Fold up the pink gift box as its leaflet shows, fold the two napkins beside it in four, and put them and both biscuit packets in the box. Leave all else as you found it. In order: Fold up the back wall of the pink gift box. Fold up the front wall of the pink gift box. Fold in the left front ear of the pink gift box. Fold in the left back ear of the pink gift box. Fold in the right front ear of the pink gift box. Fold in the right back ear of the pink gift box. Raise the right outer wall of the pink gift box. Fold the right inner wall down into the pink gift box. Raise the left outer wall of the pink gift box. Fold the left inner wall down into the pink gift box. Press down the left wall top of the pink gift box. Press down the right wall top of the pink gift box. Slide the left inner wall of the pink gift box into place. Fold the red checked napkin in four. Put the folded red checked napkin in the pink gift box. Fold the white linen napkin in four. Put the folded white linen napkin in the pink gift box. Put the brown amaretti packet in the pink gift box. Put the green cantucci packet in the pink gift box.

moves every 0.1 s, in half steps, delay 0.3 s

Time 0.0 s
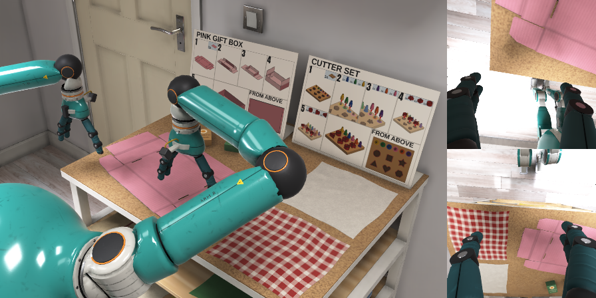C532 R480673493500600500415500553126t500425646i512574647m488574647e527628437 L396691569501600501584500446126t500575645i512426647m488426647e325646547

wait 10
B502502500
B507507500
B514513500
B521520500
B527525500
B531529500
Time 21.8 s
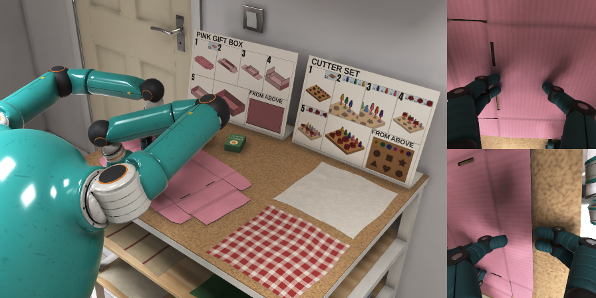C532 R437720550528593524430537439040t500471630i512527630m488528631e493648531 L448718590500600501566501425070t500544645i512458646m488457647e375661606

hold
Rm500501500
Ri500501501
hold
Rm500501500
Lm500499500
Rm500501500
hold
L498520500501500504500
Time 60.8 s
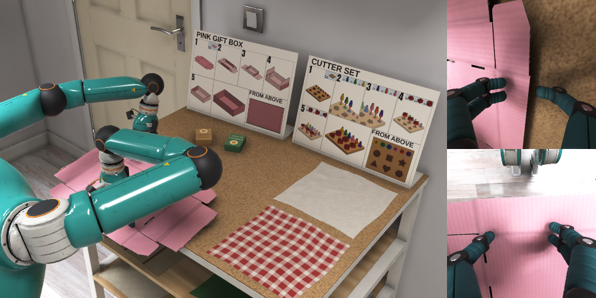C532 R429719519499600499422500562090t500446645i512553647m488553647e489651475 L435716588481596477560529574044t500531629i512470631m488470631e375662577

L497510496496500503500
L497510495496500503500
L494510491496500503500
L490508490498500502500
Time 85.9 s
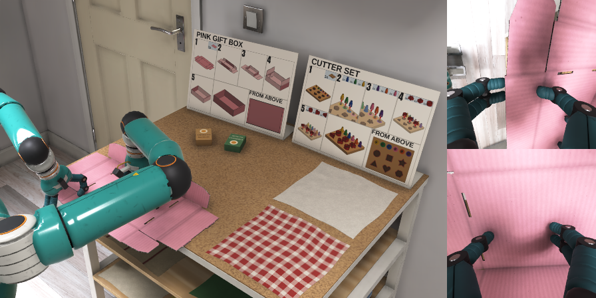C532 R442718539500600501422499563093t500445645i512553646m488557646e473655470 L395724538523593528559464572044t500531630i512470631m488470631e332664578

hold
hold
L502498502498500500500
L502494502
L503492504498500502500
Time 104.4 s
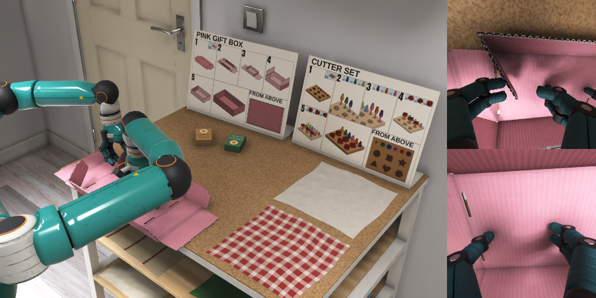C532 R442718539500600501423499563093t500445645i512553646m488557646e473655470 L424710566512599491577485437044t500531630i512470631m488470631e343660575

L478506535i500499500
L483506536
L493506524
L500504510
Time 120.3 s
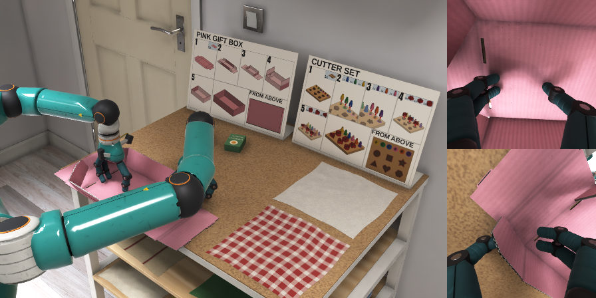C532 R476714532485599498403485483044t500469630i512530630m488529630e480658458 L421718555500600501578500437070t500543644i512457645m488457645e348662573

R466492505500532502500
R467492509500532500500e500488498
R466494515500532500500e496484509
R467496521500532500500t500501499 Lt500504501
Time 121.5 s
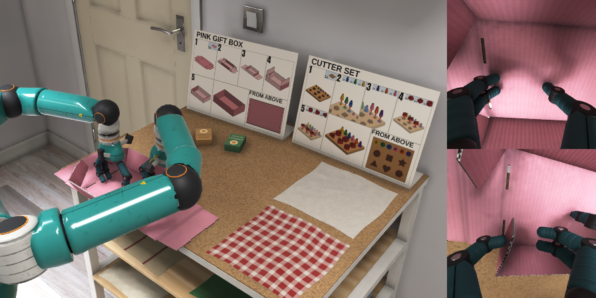C532 R457710538488599507413486547044t500469629i512530630m488529630e479654461 L421718555500600501578501437070t500543644i512457645m488457645e348662573

R496506519500512500500
R497506517500512500500
hold
hold
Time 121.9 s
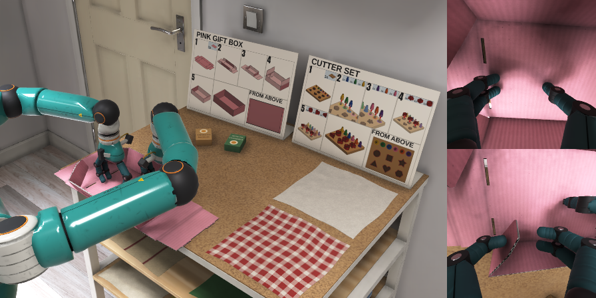C532 R455710543488599509420485558044t500469629i512530630m488529630e477654465 L421718555500600501578500437070t500543644i512457645m488457645e348662573

R502502502
hold
hold
R505500493
R511500484t500499500
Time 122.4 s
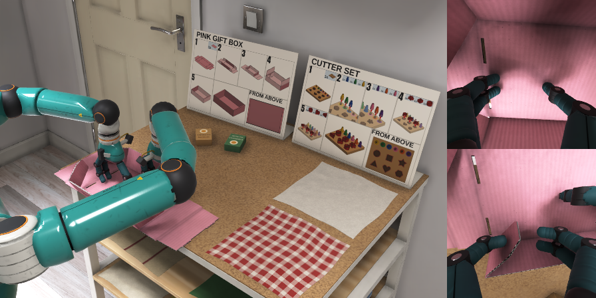C532 R454711545488599510423485562043t500469629i512530630m488529630e476654466 L421718555500600501578500437070t500543644i512457645m488457645e348662573

R520498476
R525498473e516490466
R531500473
R536504476
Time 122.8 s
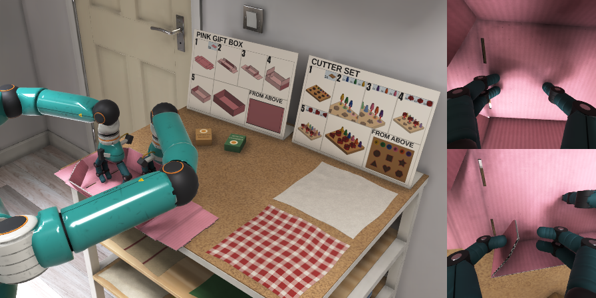C532 R456711542489599510423485562044t500469629i512530630m488529630e477654464 L421718555500600501578500437070t500543644i512457645m488457645e348662573

R537508480
R534506487
R522504496
hold
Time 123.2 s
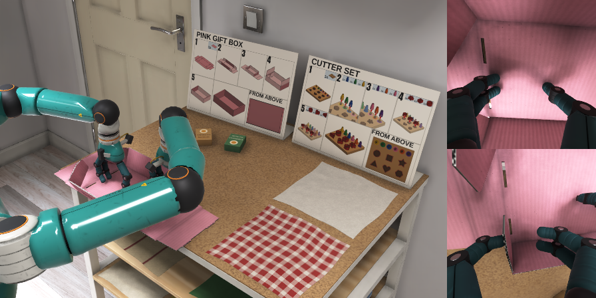C532 R463710536488599510423485562044t500468629i512530630m488529630e480653458 L421718555500600501578500437070t500543644i512457645m488457645e348661573

hold
hold
R507500493
R511498482
R510496478
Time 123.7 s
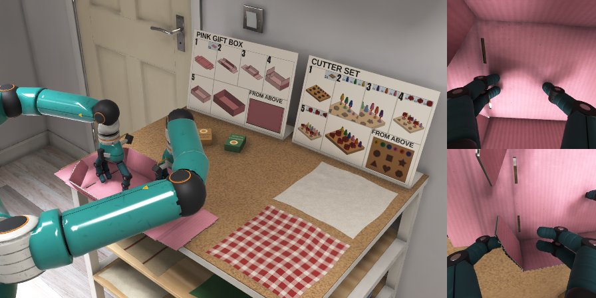C532 R466711535488599510423485562044t500468629i512530630m488529630e481654455 L421718555500600501578500437070t500543644i512457645m488457645e348661573

R506492480
R501482484
R495474487
R491470485
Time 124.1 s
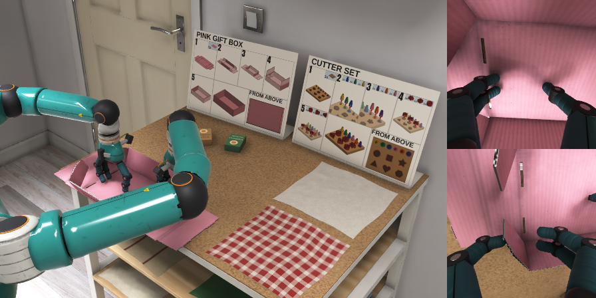C532 R467710532489599510423485562044t500468629i512530630m488529630e483653452 L421718555500600501578500437070t500543644i512457645m488457645e348661573

R490470482
R493478473503500505500
R497492464509500513500e513496442
R502500451511500516500e515500424
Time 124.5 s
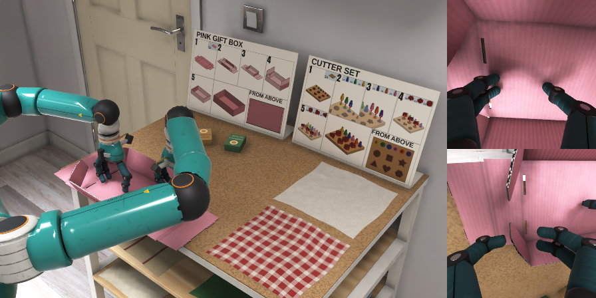C532 R466705528489599510423485562044t500468629i512530630m488529630e483651448 L421718555500600501578500437070t500544644i512457645m488457645e348661573

R507500442511500516500e513502412
R510498439511500516500e508500407 Lt500503501
R512502438511500514500
R511508441508500511500
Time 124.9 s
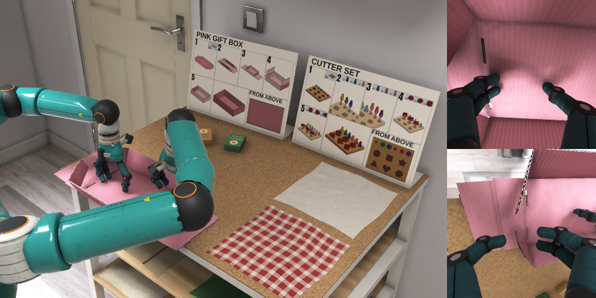C532 R465701519482597515425476561044t500468629i512530630m488529630e486650437 L421718555500600501578500437070t500544644i512457645m488457645e348662573

R507516445
R508526449
R509532453
R509536462
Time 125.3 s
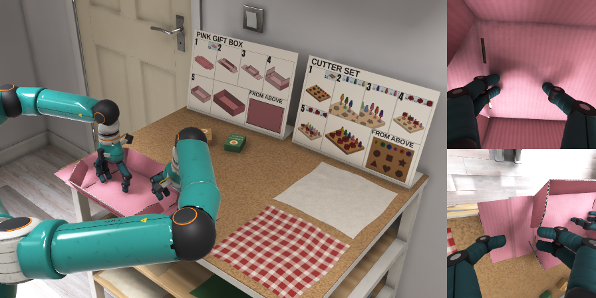C532 R467701506473593523427464559044t500468629i512530630m488529630e487649418 L421718555500600501578500437070t500543644i512457645m488457645e348661573

R506538470 Lt500504500
R506536480
R504532489
R504530497
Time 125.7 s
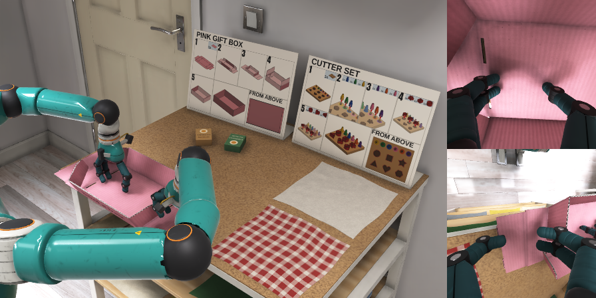C532 R468707496472593523428464559044t500468629i512530630m488529630e485649407 L421718555500600501578500437070t500543644i512457645m488457645e348661573

R504528499
R504526501
R502526502
hold
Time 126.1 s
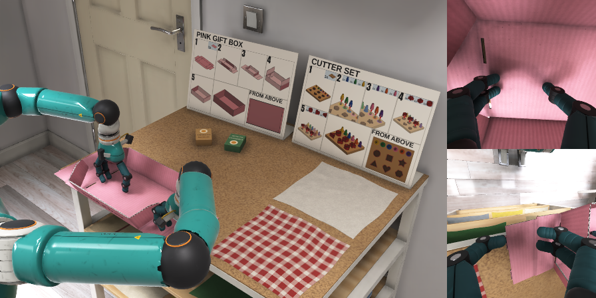C532 R469715492472593523428464559044t500468629i512530630m488529630e485651405 L421718555500600501578501437070t500543644i512457645m488457645e348661573

R500506502
hold
R502502502
hold
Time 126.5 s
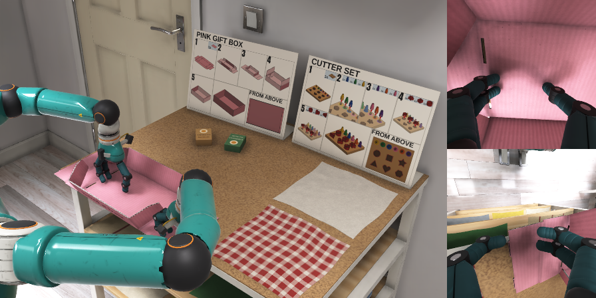C532 R469719492472593523428464559044t500468629i512530630m488529630e485652405 L421718555500600501578501437070t500543644i512457645m488457645e348661573

R502508502 Lt500504501
R500514502
R500518502
R498518500
R496518503
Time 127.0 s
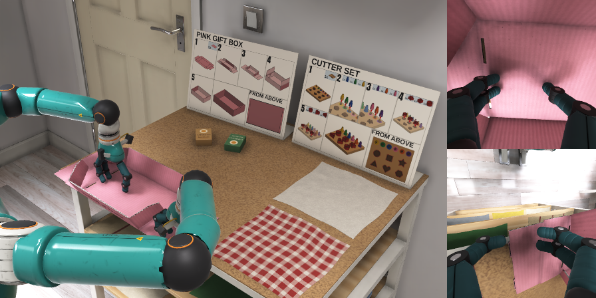C532 R469720492472593523428464559044t500468629i512530630m488529630e485652405 L421718555500600501578501437070t500543644i512457645m488457645e348661573

R493516507
R490510512
R487506515
R485504517e503498514
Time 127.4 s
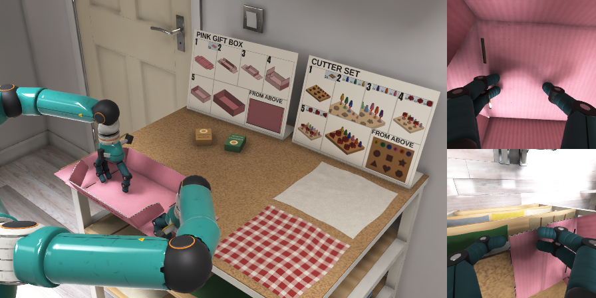C532 R468723492472593523428464559044t500468629i512530630m488529630e486653406 L421718555500600501578500437070t500543644i512457645m488457645e348661573

R487502515
R490502512m500501501
R494502509
R497502507m500502501
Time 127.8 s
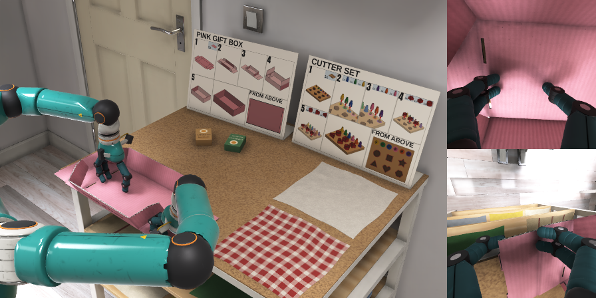C532 R465724495472593523428464559044t500468629i512530630m488529630e486654408 L421718555500600501578500437070t500543644i512457645m488457645e348661573

hold
hold
R500496502
R500490502
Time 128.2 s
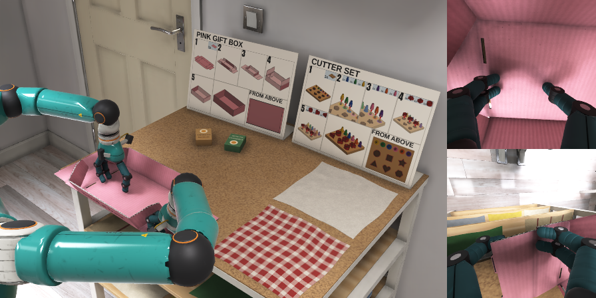C532 R463724496472593523428464559044t500468629i512530630m488529630e487654410 L421718555500600501578500437070t500543644i512457645m488457645e348661573

R502486502
R502484502t500501500m500499500
R502480502
R501476504
R499472506
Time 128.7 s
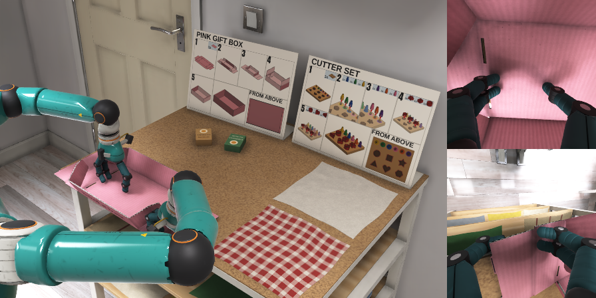C532 R463722496472593523428464559045t500468629i512530630m488531631e487654410 L421718555500600501578500437070t500543644i512457645m488457645e348661573

R497470507
R495468507
R494464509
R490464512
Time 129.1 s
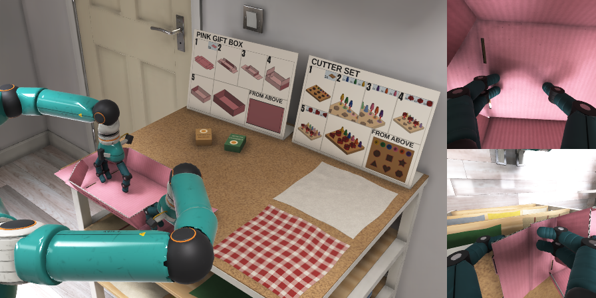C532 R463717497472593523428464559044t500469630i512530630m488530631e486652409 L421718555500600501578500437070t500543644i512457645m488457645e348661573

R489466515
R488466521
R491470524
R491472526t500501499
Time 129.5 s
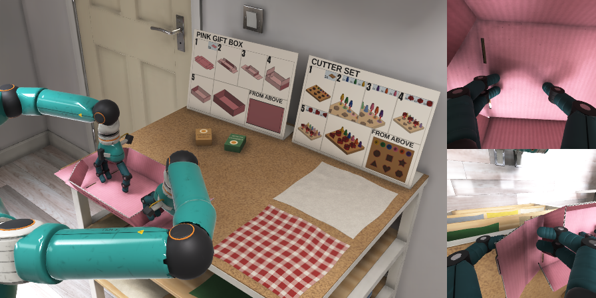C532 R461709498472593523428464559044t500469630i512530630m488530631e486650410 L421718555500600501578500437070t500543644i512457645m488457645e348661573

R491478526e501490526
R491480524
R492484522 Li500501500
R492490520 Li500501500
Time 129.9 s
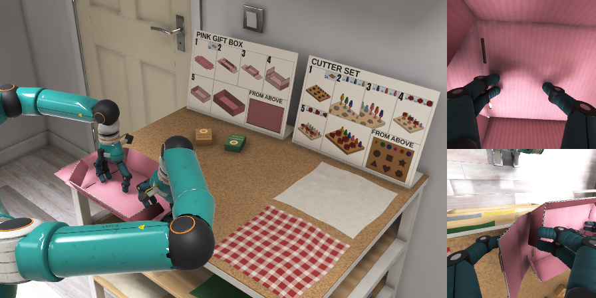C532 R458702502472593523428464559045t500468630i512530630m488530631e487649415 L421718555500600501578500437070t500543644i512457645m488457645e348661573

R493492518498500498500 Li500501500
R493492518 Li500500501
R495494515498500498500t500502500 Lt500503501i500500501
Lm500501501
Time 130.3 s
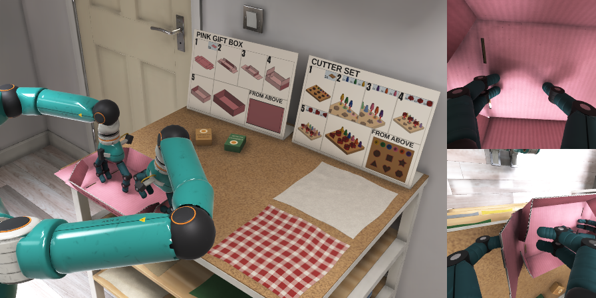C532 R456698506472593523428464559045t500468629i512530630m488530631e487648420 L421718555500600501578500437070t500543644i512457645m488457645e348661573

hold
hold
R500500508500500498500
R496498513497500496500 Lt500504500
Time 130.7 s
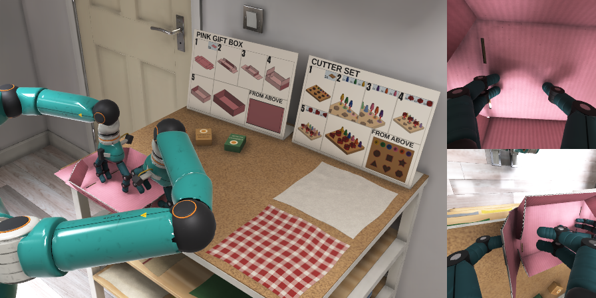C532 R455697509473594522427466559044t500469629i512530630m488530631e487648423 L421718555500600501578500437070t500543644i512457645m488457645e348661573

R493496516 Li500501500
R491496518497500496500 Lm500502501
R488494523495500495500
R485494527495500495500
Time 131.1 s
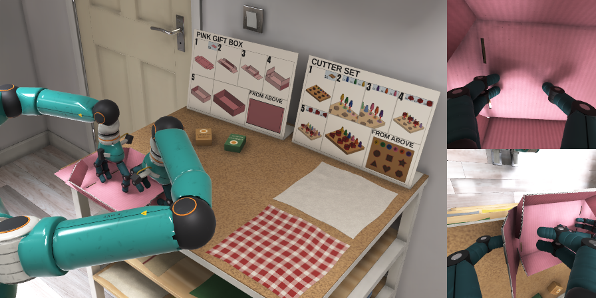C532 R454696510475595521427467560044t500469630i512530630m488530631e487647425 L421718555500600501578500437070t500543644i512457645m488457645e348661573

R484496530495500495500t500501499
R484498532495500495500 Lt500503501
R482500532495500493500 Li500500501m500501501
R480502531495500493500
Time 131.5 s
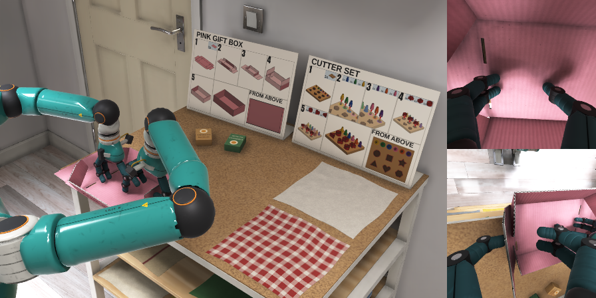C532 R451695514478596518426472561044t500469630i512530630m488530631e486647432 L421718555500600501578501437070t500544644i512457645m488457645e348661573

R481504526495500495500e488488541
R482506522495500495500
R484506520497500495500
R485506517497500496500t500500501
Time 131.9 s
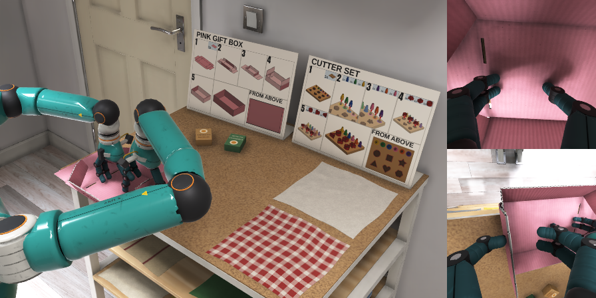C532 R447695520483598514425478562044t500469629i512530630m488530631e484646442 L421718555500600501578500437070t500544644i512457645m488457645e348661573

R488506513498500498500
R492504510
R495504507
Rt500502500
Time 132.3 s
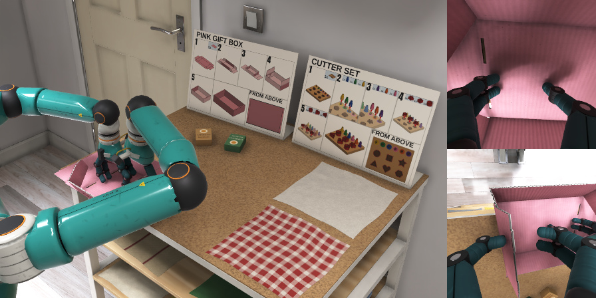C532 R443695524486598512424482562045t500468629i512530630m488530631e482645449 L421718555500600501578500437070t500543644i512457645m488457645e348662573

hold
hold
hold
Rt500502499
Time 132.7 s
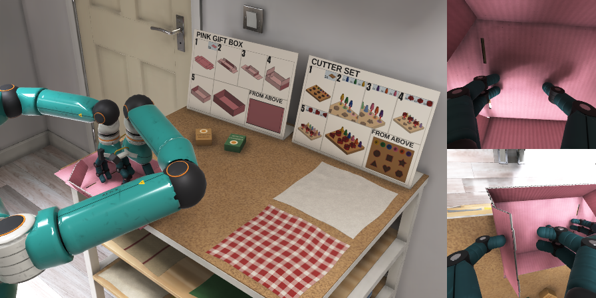C532 R442695524487598512424482562045t500468630i512530630m488530631e482645450 L421718555500600501578500437070t500543644i512457645m488457645e348662573

hold
R508500498500500502500t500503499 Lm500502502
R517498493503500505500
R524496489505500507500
R528494486505500507500
R531494484506500509500t500501500
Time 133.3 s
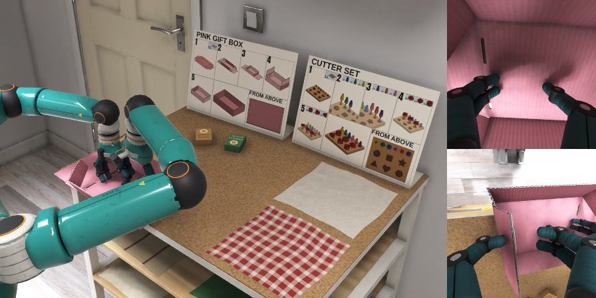C532 R443695524486598512424481562044t500469629i512530630m488530631e482645450 L421718555500600501578500437070t500544644i512457645m488457645e348662573

R535498481508500509500
R541502480505500507500 Lm500501501
R544508477t500500501
R551510478
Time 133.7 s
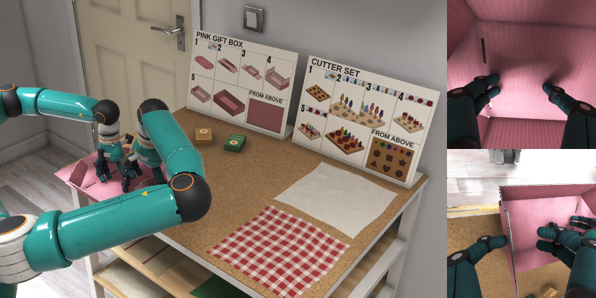C532 R449694520480596517425474561043t500470629i512530630m488530631e484646442 L421718555500600501578501437070t500544644i512457645m488457645e348661573

R556510476500500500500t500499501m500501500
R561508478t500498500i500501500e503500463
R563508477t500499500i500500501e501498465
R563504477t500498500i500501501m500501500e500498471
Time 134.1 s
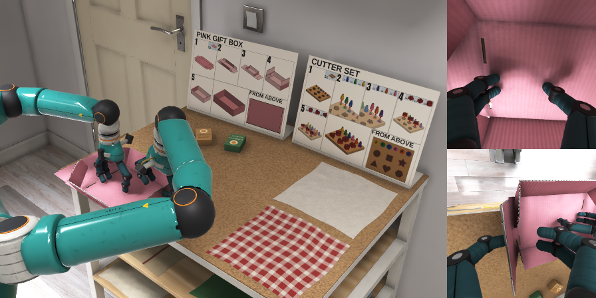C532 R458695515477596518426471560043t500470630i512530630m488530631e486648433 L421718555500600501578501437070t500544644i512457645m488457645e348661573

R560506474t500499499i500501500e500500471
R556506475
R550510474
R544510477 L500526500
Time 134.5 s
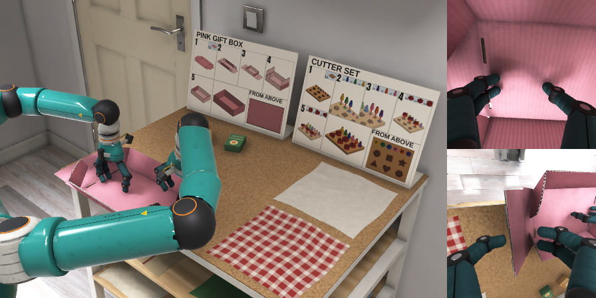C532 R471696510477596519426470560046t500468630i512531631m488531631e487648425 L421718555500600501578501437070t500544644i512457645m488457645e348662573

R540510478
R537508480
R531508484
R528508486
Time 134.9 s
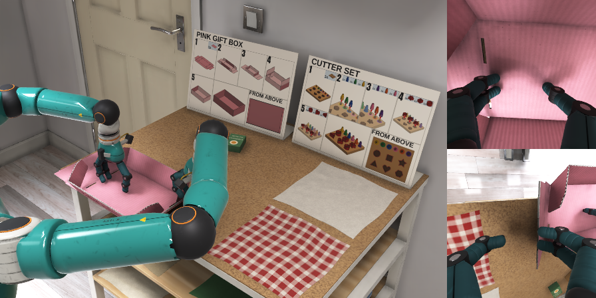C532 R482697504477596519426470560046t500468629i512531630m488531631e487648420 L421718555500600501578501437070t500544644i512457645m488457645e348661573

R526508487 Lm500501500
R519506492
hold
hold
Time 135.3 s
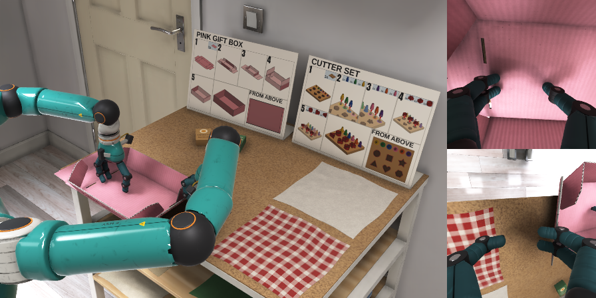C532 R488699500477596519426470560046t500468629i512532630m488531631e487649417 L421718555500600501578501437070t500544644i512457645m488457645e348661573

R500504502
R500514502 Lm500501501
R501524504
R499534506
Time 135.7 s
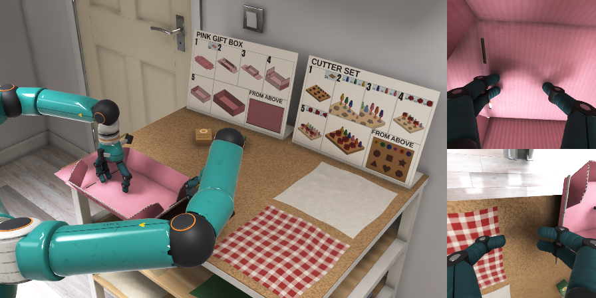C532 R490699499477596519426471560046t500468629i512532630m488531631e487649416 L421718555500600501578500437070t500544644i512457645m488457645e348661573

R499540506
R499538504
R495528507
R488508513e499494506
